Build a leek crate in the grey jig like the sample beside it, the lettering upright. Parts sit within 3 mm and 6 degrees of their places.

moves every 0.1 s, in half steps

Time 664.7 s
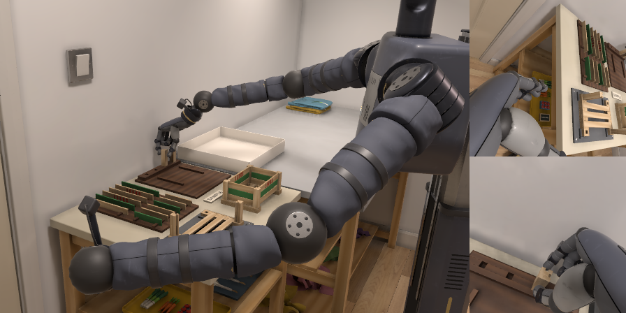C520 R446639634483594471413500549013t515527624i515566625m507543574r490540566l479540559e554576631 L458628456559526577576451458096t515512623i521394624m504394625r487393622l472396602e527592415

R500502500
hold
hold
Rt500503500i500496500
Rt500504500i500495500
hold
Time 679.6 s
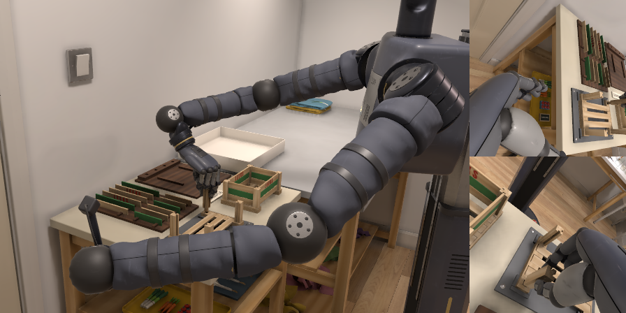C520 R486636547504600496588495453003t516535625i516561625m507545563r490543556l478542550e526578596 L458628456559526577576451458096t515512623i521394624m504394625r487393622l472396602e527592415

R501504502
R501506502
R500510500
R500512500
R500514500
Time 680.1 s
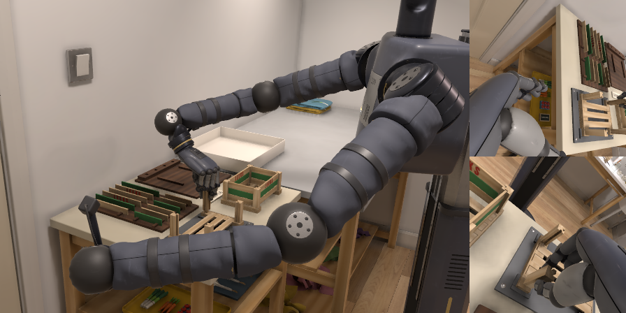C520 R486638547504600495588494454003t516535625i516561625m507545563r490543556l478542550e526579596 L458628456559526577576451458096t515512623i521394624m504394625r487393622l472396602e527592415

R500510500
R502506499
hold
hold
hold
Rt500505499i500495499
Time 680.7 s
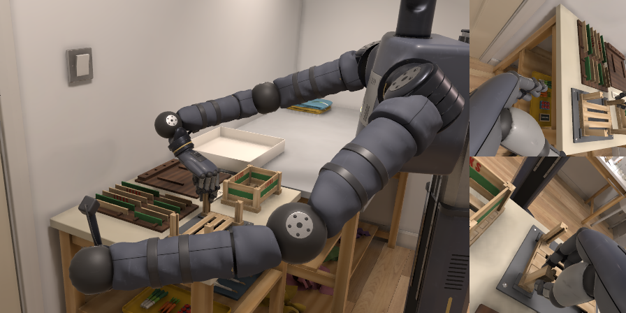C520 R486640547504600495588494454003t516535625i516561625m507545563r490543556l478542550e526580595 L458628456559526577576451458096t515512623i521394624m504394625r487393622l472396602e527592415

R500500500501500502500t500499500i500499500
Rt500498500i500501500
Rt500497500i500503500
R501498502t500497500i500504500
R500496500t500494500i500506500m500500502r500499502l500499501
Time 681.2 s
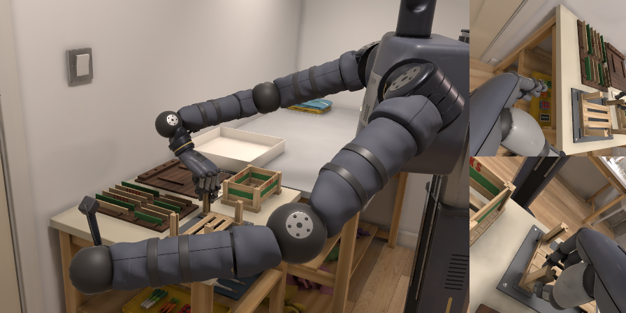C520 R486639547504600495589495454009t516531625i516565626m507545563r490543556l478542550e526580596 L458628456559526577576451458096t515512623i521394624m504394625r487393622l472396602e527592415

R500492500i500503500m500499507r500497503l500499503e495490502
R500482500t499497500i499501500m500498507r500498506l501498506
R500462500m500499507r500499504l500500504
R500448500m499500505r500500503l500499502
R501462502m500500502r500500502l500500502
